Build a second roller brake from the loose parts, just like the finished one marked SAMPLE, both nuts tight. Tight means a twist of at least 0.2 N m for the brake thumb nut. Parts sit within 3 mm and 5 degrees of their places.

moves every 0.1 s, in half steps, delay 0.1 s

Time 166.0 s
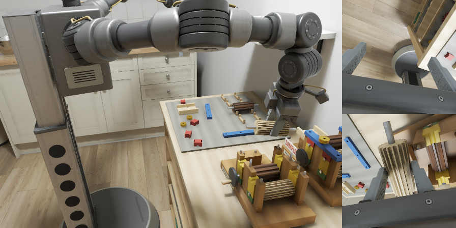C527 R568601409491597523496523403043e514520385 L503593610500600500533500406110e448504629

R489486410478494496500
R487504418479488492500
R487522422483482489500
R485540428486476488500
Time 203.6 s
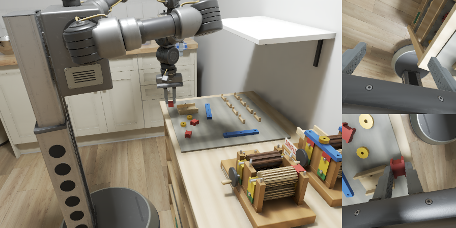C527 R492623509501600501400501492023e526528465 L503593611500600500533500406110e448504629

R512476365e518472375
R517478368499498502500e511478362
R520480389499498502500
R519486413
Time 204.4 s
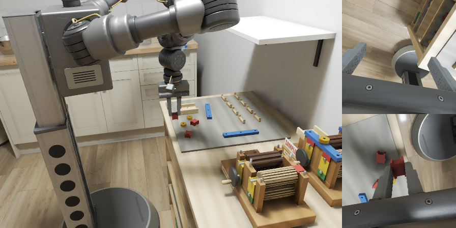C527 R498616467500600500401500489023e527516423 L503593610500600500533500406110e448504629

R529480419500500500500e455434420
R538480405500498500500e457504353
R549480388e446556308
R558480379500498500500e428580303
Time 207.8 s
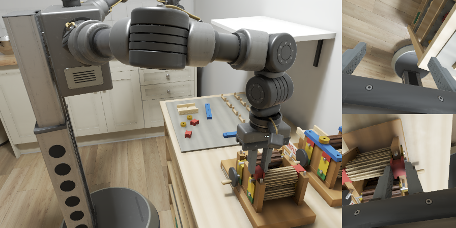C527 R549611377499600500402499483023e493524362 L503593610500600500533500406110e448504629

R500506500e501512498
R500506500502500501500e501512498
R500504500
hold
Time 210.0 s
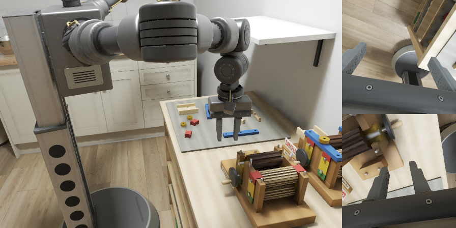C527 R534609414500600499400500500037e500522368 L503593610500600500533500406110e448504629

R455542612502514501500e563496567
R455544612502516501500e567496580
R454544614502516501500e569502590
R453544613502514501500e568510601
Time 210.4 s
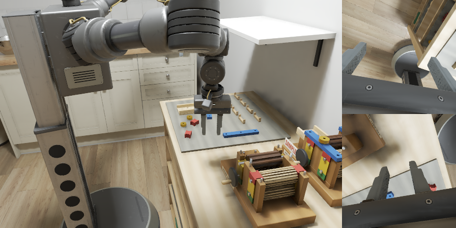C527 R526616433500600499400500509037e510521379 L503593610500600500533500406110e448504629

R454542611502514501500e564516608
R454544609502514501500e560522617
R454542609502514501500
R458540602503514499500
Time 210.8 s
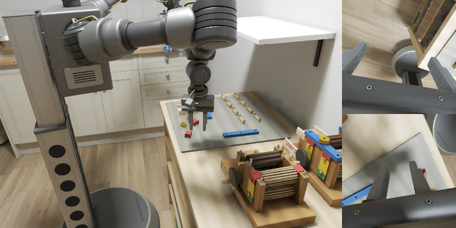C527 R517625455500600500402500519037e523524401 L503593610500600500533500406110e448504629

R462538590501512498500
R475536564500508500500
R485532535500504500500
R494522513
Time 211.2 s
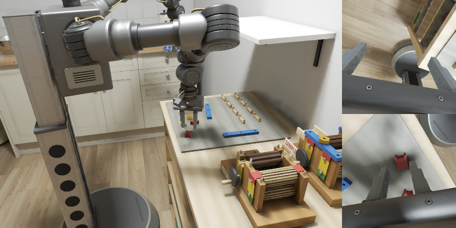C527 R511633471500600499404500526037e530532424 L503593611500600500533500406110e448504629

hold
hold
hold
hold
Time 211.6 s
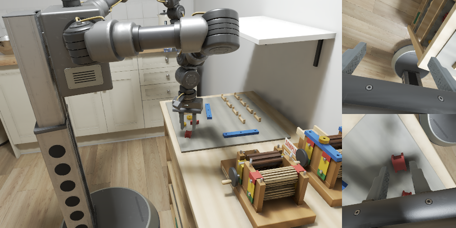C527 R510635472500600500404500526037e530533424 L503593610500600500533500406110e448504629

R500510500
R501522498
R499528497
R498524499
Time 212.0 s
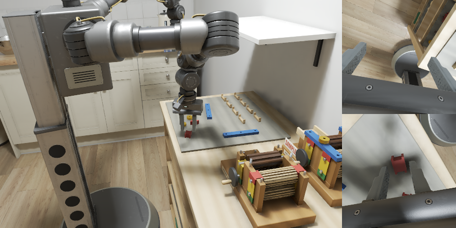C527 R510637472500600500404500526037e530535424 L503593610500600500533500406110e448504629

R500516500e501506507
Re501502503
R500500500
R500498500502500501463
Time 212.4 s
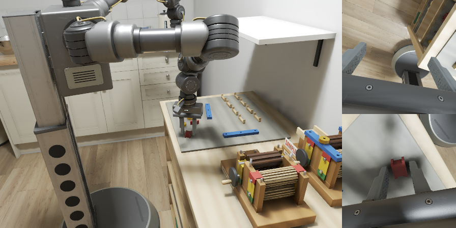C527 R510640472500600500403500526037e530537425 L503593611500600500533500406110e448503629

hold
hold
hold
hold
hold
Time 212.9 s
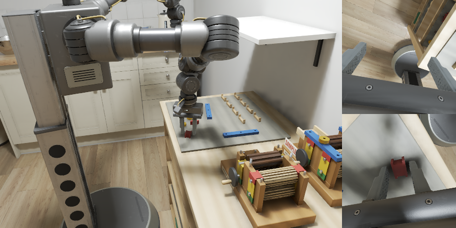C527 R510640472500600500404500526037e530537424 L503593610500600500533500406110e448503629

hold
hold
hold
hold
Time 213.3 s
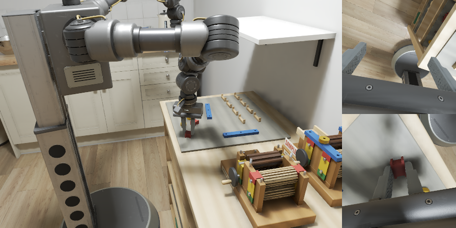C527 R510640472500600500404500526023e530537424 L503593610500600500533500406110e448503629

hold
R500502500
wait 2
R501482498
R507462490
R531448464500494500500
R555448436498488499500e479450416
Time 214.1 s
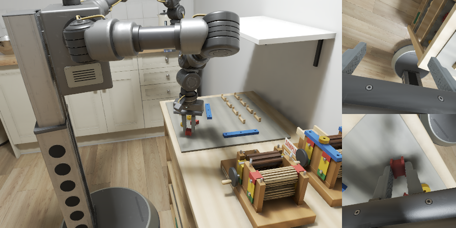C527 R511635471500600501403500526023e530535423 L503593611500600500533500406110e448503629

R574448414500484500500e468450399
R582448407500484500500
R585448406500484500500
R583450405498484499500
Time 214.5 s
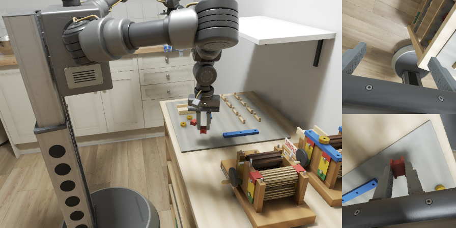C527 R526625454500600501401500516023e525525404 L503593610500600500533500406110e448504629

R582450407498484499500
R583448405500484500500e462474443
R583450405500484500500e468476457
R583450405498482499500e473476469
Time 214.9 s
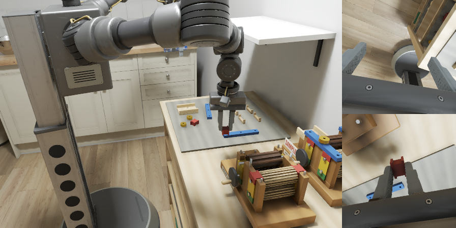C527 R542615436499600501400499505023e516520388 L503593610500600500533500406110e448504629

R585450406498482499500e482480482
R585452406498482499500e490482493
R586458404498484499500e501484507
R586468404498484499500e510486521
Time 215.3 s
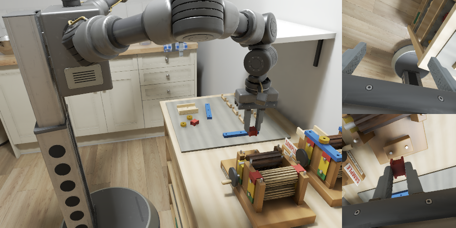C527 R559605417499600501400499493023e512516384 L503593610500600500533500406110e448504629

R579484414498484499500
R567500428498486499500
R540522455e520530519
R517536479498496499500
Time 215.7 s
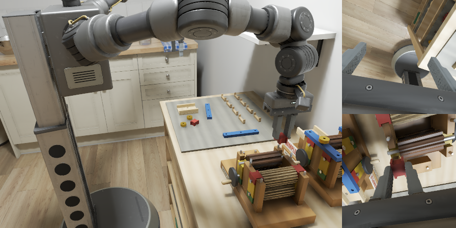C527 R573603401499600501401499483023e515515388 L503593610500600500533500406110e448504629

R503536495
R500522500
hold
hold
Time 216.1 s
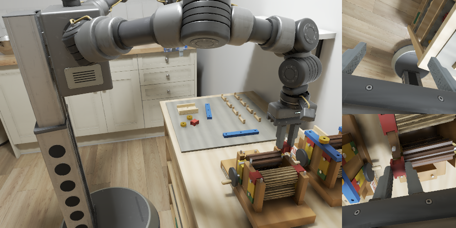C527 R574608399499600500402499482023e517520389 L503593610500600500533500406110e448504629

hold
hold
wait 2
R502502501
R502504501
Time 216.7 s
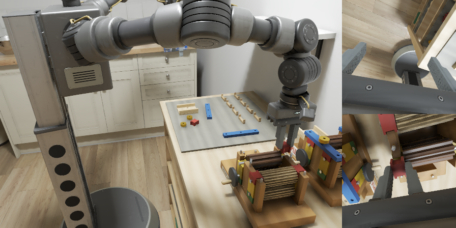C527 R574608399499600500402499482023e517520389 L503593610500600500533500406110e448504629

R500506500
R500508500
R500508500
R500506500
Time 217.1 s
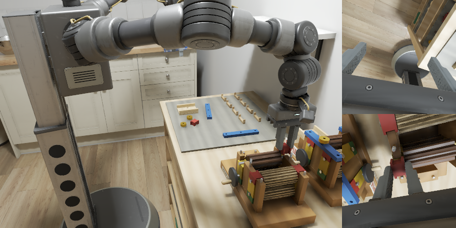C527 R574610400499600500402499482023e517521390 L503593610500600500533500406110e448504629

R500506500
R500506500
R500506500
R500506500
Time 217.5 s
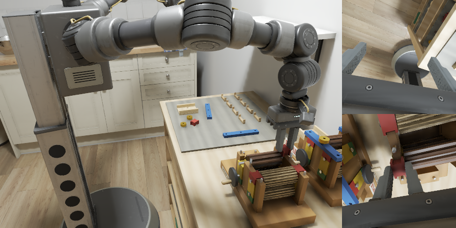C527 R574611400499600500402499482023e517522390 L503593610500600500533500406110e448504629

R500510500e500514496
Re499518493
hold
R500500500
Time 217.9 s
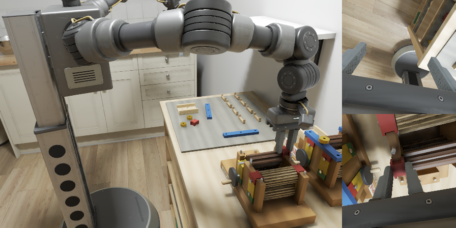C527 R574612400499600500402499482023e517524389 L503593610500600500533500406110e448504629

hold
hold
R500500500500500500510
R500500500500500500508
hold
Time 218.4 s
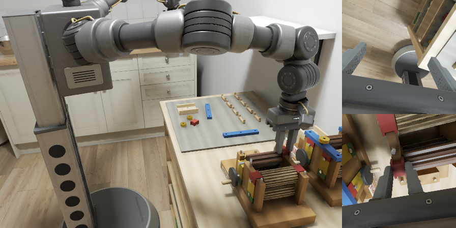C527 R574612400499600500402499482023e517524389 L503593610500600500533500406110e448504629

hold
hold
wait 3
R500478500
R494460504500498500503
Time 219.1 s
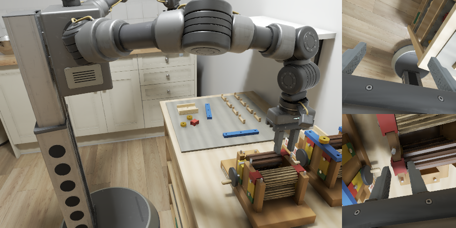C527 R574612400499600500402499482031e517524389 L503593610500600500533500406110e448504629

R470456525500480500500
R438470547500458500500
R414492569500440500500
R405512582500430500500e474490467
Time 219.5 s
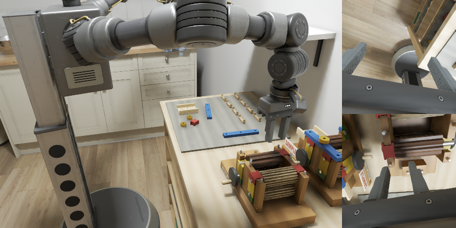C527 R567605406499600500406499465034e514520385 L503593610500600500533500406110e448504629

R404526593500426500500e487496485
R409530598500426500500e501496503
R413534602501426503500
R418536606501426503500
